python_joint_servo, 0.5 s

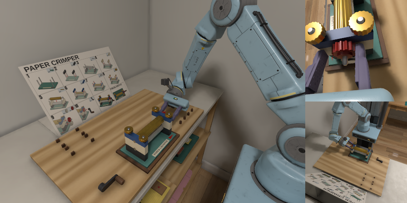R joints 18 42 -2 117 37 89 -6, 486 21 898, 0 90 -43, 100 0 0, 46. Torso joints 478. Camera 207 480 1277, 50 -69 -52, -81 -59 2
arm.servo_j([0.317, 0.728, -0.036, 2.039, 0.649, 1.550, -0.103])
arm.gripper.move(0.046)
torso.move(0.478)

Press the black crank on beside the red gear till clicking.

arm.servo_j([0.335, 0.713, -0.034, 2.018, 0.611, 1.577, -0.098])
arm.gripper.move(0.030)
